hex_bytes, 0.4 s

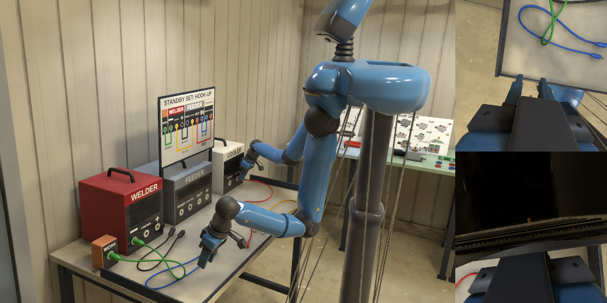R 101 809 2161, -34 92 20, 50 0 87, 13. L -54 731 1157, -30 94 17, 50 0 87, 34. Base. Camera 1713, 1 29 96, 100 -3 0

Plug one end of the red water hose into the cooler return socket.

8167FC80B800800800FFF800800800800800800A257FC8017FF
